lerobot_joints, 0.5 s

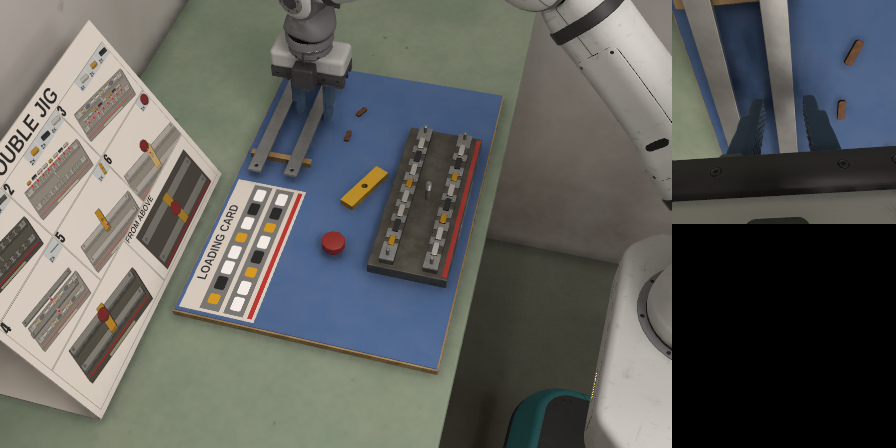R joints 18 44 81 0 56 69, 662 -191 43, 0 0 -100, -100 -6 0, 34. Torso joints 429. Camera 269 738 991, 23 -59 -77, -94 -33 -3
{"j1.pos": 17.6, "j2.pos": 43.6, "j3.pos": 80.6, "j4.pos": 0.1, "j5.pos": 55.7, "j6.pos": 68.9, "grip.pos": 31, "t1.pos": 429.0}

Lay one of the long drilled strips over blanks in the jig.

{"j1.pos": 17.6, "j2.pos": 44.2, "j3.pos": 81.1, "j4.pos": 0.0, "j5.pos": 54.5, "j6.pos": 69.0, "grip.pos": 31, "t1.pos": 429.0}
